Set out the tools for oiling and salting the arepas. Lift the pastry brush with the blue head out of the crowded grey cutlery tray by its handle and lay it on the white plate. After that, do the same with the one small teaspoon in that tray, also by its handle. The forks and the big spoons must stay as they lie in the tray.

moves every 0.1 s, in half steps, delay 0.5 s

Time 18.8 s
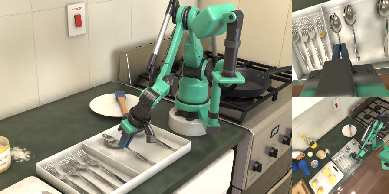C523 R489630475465588532567500574005

R476500609502530499500
R476500609502530499500
R475498612503530501500
R476498609503528501500
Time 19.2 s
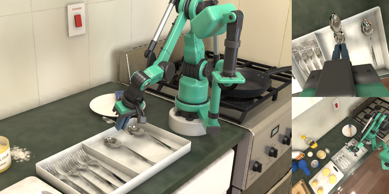C523 R485627494471589534576500565005

R476500609503528501500
R476504609504526503500
R476508605505522502500
R478522592503514501500
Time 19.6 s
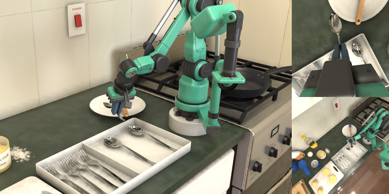C523 R480626518480590539589500546005

R483538572503508501500
R490542540
R495536516
R498520505
